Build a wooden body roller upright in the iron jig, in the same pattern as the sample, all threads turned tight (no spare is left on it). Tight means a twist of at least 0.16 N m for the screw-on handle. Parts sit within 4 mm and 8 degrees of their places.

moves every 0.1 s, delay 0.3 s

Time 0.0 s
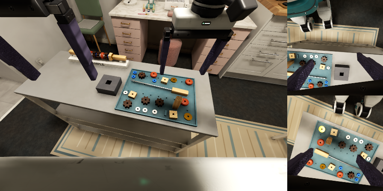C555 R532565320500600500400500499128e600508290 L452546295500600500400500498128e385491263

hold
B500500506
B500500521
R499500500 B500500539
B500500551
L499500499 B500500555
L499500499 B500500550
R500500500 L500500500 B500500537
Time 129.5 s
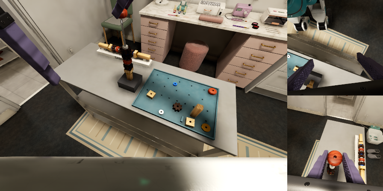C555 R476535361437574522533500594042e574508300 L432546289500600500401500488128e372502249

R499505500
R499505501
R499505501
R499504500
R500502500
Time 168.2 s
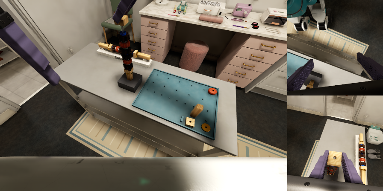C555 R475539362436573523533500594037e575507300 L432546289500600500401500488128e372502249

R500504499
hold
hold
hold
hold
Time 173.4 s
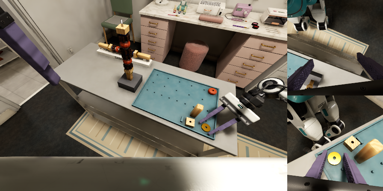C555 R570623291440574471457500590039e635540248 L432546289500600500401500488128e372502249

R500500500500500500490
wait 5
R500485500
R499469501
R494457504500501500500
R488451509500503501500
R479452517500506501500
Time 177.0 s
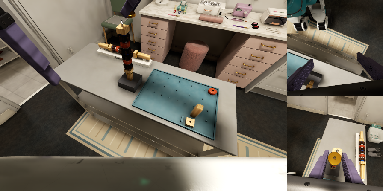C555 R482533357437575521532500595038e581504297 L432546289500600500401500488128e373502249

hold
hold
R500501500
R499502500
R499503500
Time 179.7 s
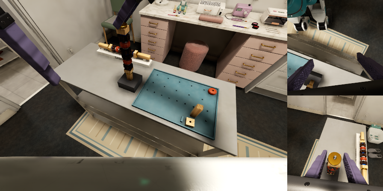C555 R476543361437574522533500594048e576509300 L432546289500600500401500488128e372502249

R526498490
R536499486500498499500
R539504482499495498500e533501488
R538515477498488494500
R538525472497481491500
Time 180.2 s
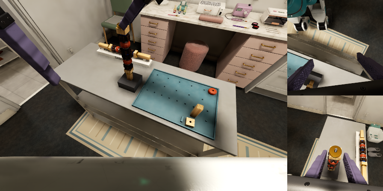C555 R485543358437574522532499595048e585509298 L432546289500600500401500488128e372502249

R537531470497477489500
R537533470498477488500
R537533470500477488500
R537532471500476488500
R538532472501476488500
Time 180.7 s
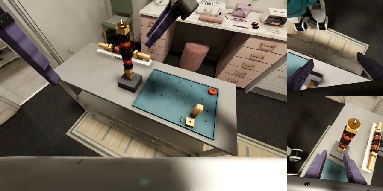C555 R504553345444583503505499600048e596513294 L432546289500600500401500488128e372502249

R538532473502477488500
R538532473503477489500e515503490
R538531474504477489500e517504488
R538530474505477490500e518507487
R538531475506478490500e519507485
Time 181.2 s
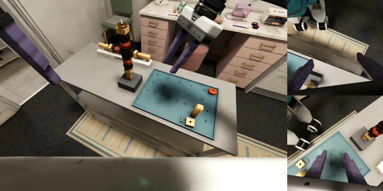C555 R525571330466593487462499592048e603518291 L432546289500600500401500488128e372502249

R538531476507478491500
R537530476507477491500
R537530476508477492500
R535528478508479493500
R528523482507483495500
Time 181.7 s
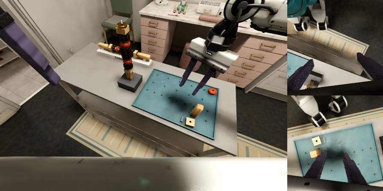C555 R546588317488599489427499568048e614522283 L432546289500600500401500488128e372502249

R519516488505488497500
R510508494502493498500
R503503498
hold
hold
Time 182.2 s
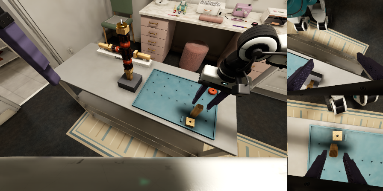C555 R561600308499600500409499541048e625527270 L432546289500600500401500488128e372502249

R501511500500501500500
R501523501
R501535501500501500500
R500541500e497511505
R500538500
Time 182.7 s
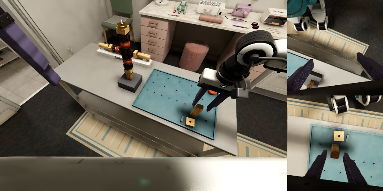C555 R561604308500600500409500541048e626528270 L432546289500600500401500488128e372502249

R500529500
R500516500
R500505500
hold
R500500500500500500460
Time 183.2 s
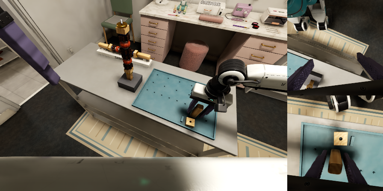C555 R561622308500600500409500541048e624534272 L432546289500600500401500488128e372502249

R500500500500500500460
R500500500500500500460
hold
R500499500500500500460
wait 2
R500500500
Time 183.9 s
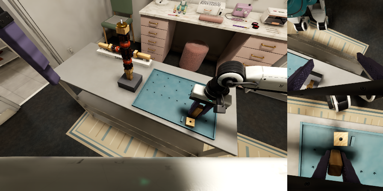C555 R561622308500600500409500541028e624535272 L432546289500600500401500488128e373502249

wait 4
R500487500
R500472501
R500459504
R501452508
R502450514
R502452520e495481506
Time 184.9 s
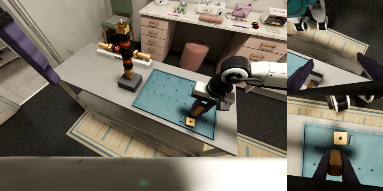C555 R561616308500600500409500542028e625533271 L432546289500600500401500488128e372502249

R502453523e492479508 Le499502502
R503453524
R503453524
R503453524
R503453524
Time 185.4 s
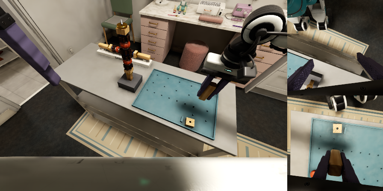C555 R562591317500600500409500542028e623523273 L432546289500600500401500488128e372502249

R503453524
R503453524e482477511
R503453524e480476511
R502453524e477470508
R502454524e473463505
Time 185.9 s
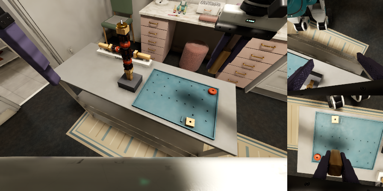C555 R563564329499600500409500541028e616514279 L432546289500600500401500488128e372503250

R503454524e469461503
R503455522e466465503
R503463519e468475504
R502474514e475485504
R501487508e486493502
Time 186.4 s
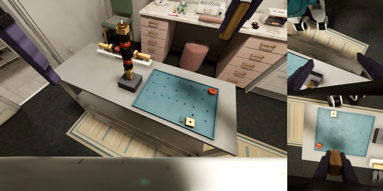C555 R565539342500600499409500541028e602497283 L432546289500600500401500488128e372503250

hold
R501500500
hold
hold
B500500508
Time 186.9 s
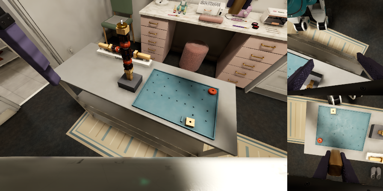C555 R565527349500600500409500541028e591489284 L432546289500600500401500488128e372503250

B500500521
B500500537
R498500500 B500500550
R498500501 L499500499 B500500560
L499500499 B500500567
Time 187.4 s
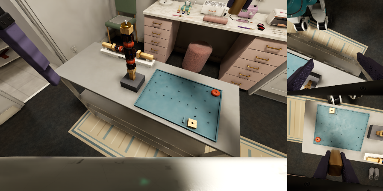C555 R565527348500600500409500541028e592489283 L432546289500600500401500488128e373503251

R499499500 B500500571
B500500571
B500500568
B500500561
B500500552
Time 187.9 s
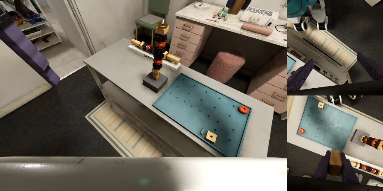C555 R565527349500600500409500541028e592489282 L432546289500600500401500488128e373503253

R501500500 B500500540
B500500525
R502500500 B500500510
R502500499 L501500501
hold
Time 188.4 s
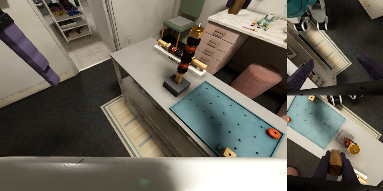C555 R565527349500600500409500541028e591489284 L432546289500600500401500488128e373503251

hold
L500500500
hold
hold
R493501506
R486504513
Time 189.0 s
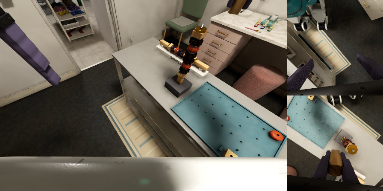C555 R565527348500600500409500541028e591489284 L432546289500600500401500488128e372503250

R483508516
R485511514
R491513509
R496514504
R499510501
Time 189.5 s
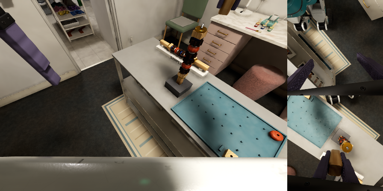C555 R560529353500600499409500541028e585490288 L432546289500600500401500488128e372503250

hold
hold
hold
R491499499
R482500497
R478500497
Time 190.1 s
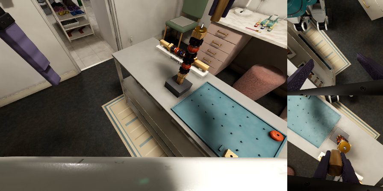C555 R558534355500600500409500541028e585492290 L432546289500600500401500488128e372503250

R480500497
R488500499
R496501500 L500500500
R500502500
R501504500
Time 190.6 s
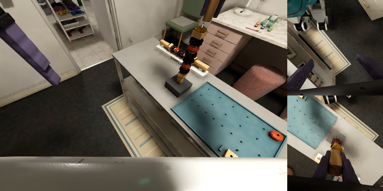C555 R550534354500600500409500542028e581492290 L432546289500600500401500488128e372503250

R501504501
R501504501
R500505501
R500505500
hold
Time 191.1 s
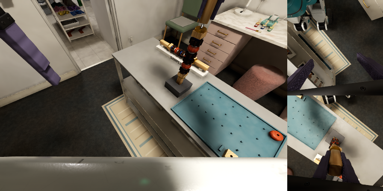C555 R549535354500600500409500541028e582492291 L432546289500600500401500488128e372503250

hold
R500500500
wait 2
R500502500
R500504500500504500500
R500503500500523500500
R500501500500544500500e498494497
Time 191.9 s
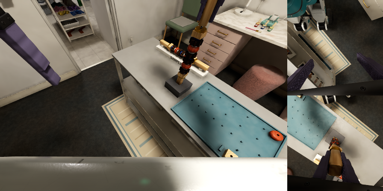C555 R549537354500600500409500541028e582493291 L432546289500600500401500488128e372503250

R500501501500554500500
R500501501500555500500
R500501500500555500500
R500501500500556500500
R500501500500556500500e497493496
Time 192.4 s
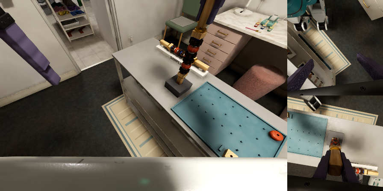C555 R549538354500600500444500583028e582491290 L432546289500600500401500488128e372503250

R500501500500556500500
R500501500500556500500
R500501500500556500500
R500501500500556500500e496493496
R500501500500555500500
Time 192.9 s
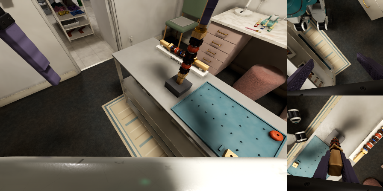C555 R549538354500600500544500590028e581488288 L432546289500600500401500488128e372503250

R500501500500555500500
R500501501500556500500
R500501501500556500500e499499499
R500501500500556500500
R500501500500556500500e501501500
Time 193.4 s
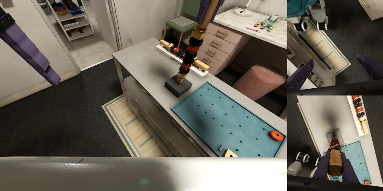C555 R549539354500600500600500508028e579485287 L432546289500600500401500488128e372503250

R500501500500556500500
R500501501500556500500e501501500
R500501500500555500500
R500501500500555500500e502502501
R500501500500552500500
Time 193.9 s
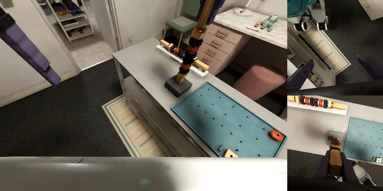C555 R549539354500600500556500417028e578485286 L432546289500600500401500488128e372503250

R500501501500533500500
R500501501500512500500
hold
hold
R500501500500500500513
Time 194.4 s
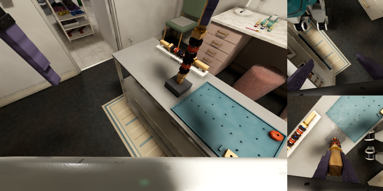C555 R549539354500600500470500405028e578485286 L432546289500600500401500488128e372503250

hold
hold
hold
R500500500500496500500
R500500500500478500500
R500500500500458500500
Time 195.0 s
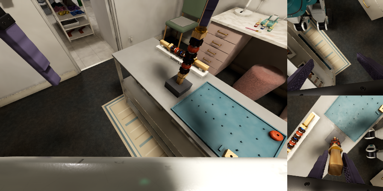C555 R549539354500600500468500405041e578485286 L432546289500600500401500488128e372503250

R501500500500449500500
R500500500500448500500
R500500500500448500500
R500500500500448500500
R500500500500448500500
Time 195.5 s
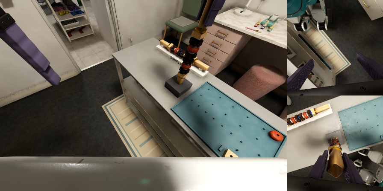C555 R549539354500600500529500404041e580487287 L432546289500600500401500488128e372503250

R500500500500448500500e502503501
R500500500500448500500
R500500500500448500500
R500500500500448500500
R500500500500448500500
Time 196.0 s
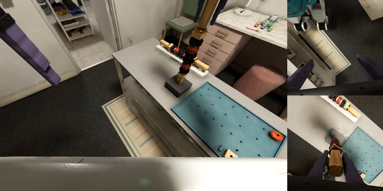C555 R549539354500600500595500470041e582490289 L432546289500600500401500488128e372503250

R500500500500448500500
R500500500500448500500
R500500500500448500500e500503502
R500500500500451500500
R500500500500469500500
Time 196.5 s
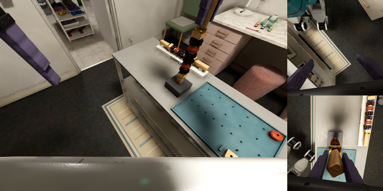C555 R549539354500600500578500563041e583493291 L432546289500600500401500488128e372503250

hold
hold
R499500500499500500481
hold
R500500500500500500500
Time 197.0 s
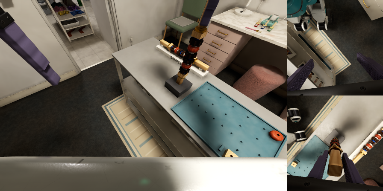C555 R549539354500600500532500595041e584494291 L432546289500600500401500488128e372503250

hold
hold
hold
R500500500500504500500
R500500500500524500500
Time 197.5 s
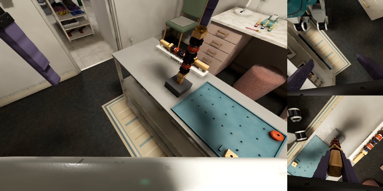C555 R549539354500600500531500595028e583494291 L432546289500600500401500488128e372503250

R500500500500544500490
R500500500500553500500
R500500500500555500500e498492496
R500500500500556500500
R500500500500556500500
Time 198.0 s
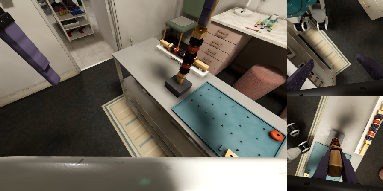C555 R549539354500600500569500572028e583493291 L432546289500600500401500488128e372503250

R500500500500556500500
R500500500500556500500
R500500500500556500500
R500500500500556500500
R499500500500556500500e495492496
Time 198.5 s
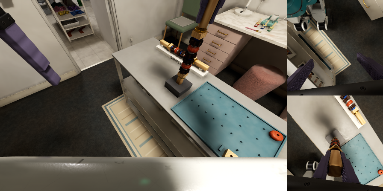C555 R549539354500600500597500476028e582490289 L432546289500600500401500488128e372503250

R499500500500555500500
R500500500500555500500
R500500500500556500500
R500500500500556500500
R500500500500552500500
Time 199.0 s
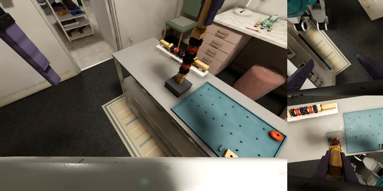C555 R549539354500600500528500404028e580487288 L432546289500600500401500488128e372503250

R500500500500533500500
hold
hold
hold
R500500500500500500512
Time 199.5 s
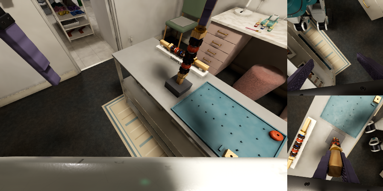C555 R549539354500600500449500414028e579485286 L432546289500600500401500488128e372503250

hold
hold
hold
R500500500500488500500
R500500500500467500500e501502502
R500501500500453500500
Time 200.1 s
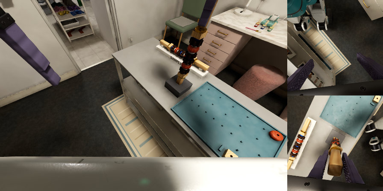C555 R549539354500600500449500414040e579485286 L432546289500600500401500488128e372503250

R500500501500449500500
R500500500500448500500
R500500500500448500500
R500500500500448500500
R500500500500448500500
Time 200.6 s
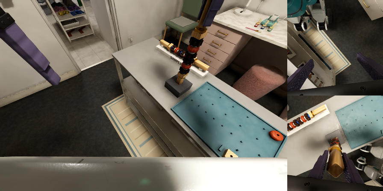C555 R549539354500600500518500402040e580487287 L432546289500600500401500488128e372503250

R500500500500448500500e502503501
R500501500500448500500
R500500500500448500500
R500500500500448500500
R500500500500448500500
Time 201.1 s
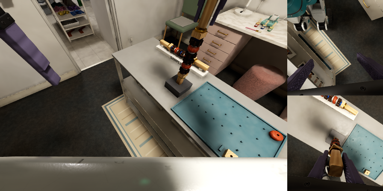C555 R549539354500600500592500460040e582490289 L432546289500600500401500488128e372503250

R500500500500447500500
R500500500500447500500
R500500500500448500500e501502501
R500500500500448500500
R500500500500448500500
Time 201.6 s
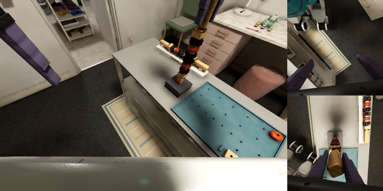C555 R549539354500600500584500554040e583493291 L432546289500600500401500488128e372503250

R500500500500448500500
R500500500500448500500
R500500500500448500500
R500500500500448500500
R500500500499448500500
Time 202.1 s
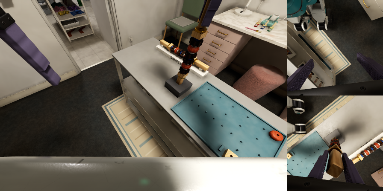C555 R549539354500600500502500600040e584495292 L432546289500600500401500488128e372503250

R500501500499448500500e498501501
R500500500500460500500
R500499500501480500500
R500500500
hold
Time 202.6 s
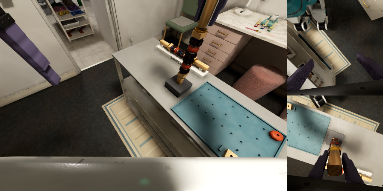C555 R549539354500600500416500555040e584497293 L432546289500600500401500488128e372503250

R500500500500501500482
hold
hold
hold
hold
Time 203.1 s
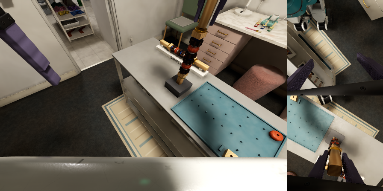C555 R549539354500600500414500551040e584497293 L432546289500600500401500488128e372503250

hold
R500500500500512500500
R500500500500534500490
R500500500500550500500
R500500500499555500500
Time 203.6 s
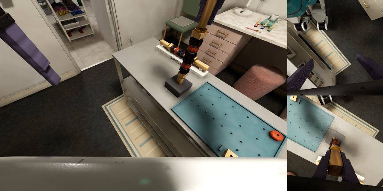C555 R549539354500600500415500553028e584497293 L432546289500600500401500488128e372503250

R500500500499556500500
R500500500500556500500
R500500500500556500500e498494497
R500500500500556500500
R499500500500556500500
